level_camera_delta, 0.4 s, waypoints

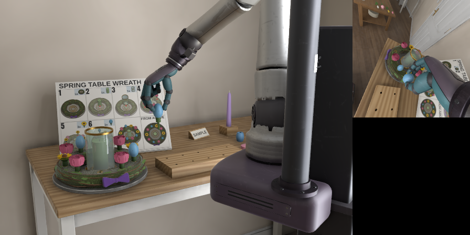R -61 250 1200, 1 100 0, -98 0 -20, 23, tips 15 28 124, 24 65 125, 6 66 125, -10 43 56, -22 42 51. Base. Camera 1273, 0 23 97, 100 1 0

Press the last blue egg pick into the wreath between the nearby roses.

R356522397500452501485t501514496i499493498m500491497r500500500l500500500
